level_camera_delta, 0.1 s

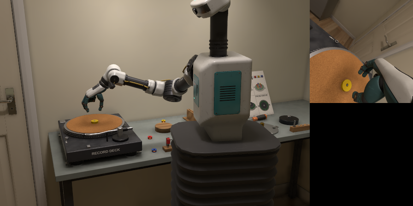R -324 533 1666, -7 98 18, -98 -3 -21, 48, tips 15 16 125, 24 78 126, 6 78 126, -10 40 66, -22 39 59. Base. Camera 716, 0 29 96, 100 1 0

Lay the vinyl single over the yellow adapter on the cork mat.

R501499498500499499498t500503500i500497500m500497500r500500500l500500500 B500500500
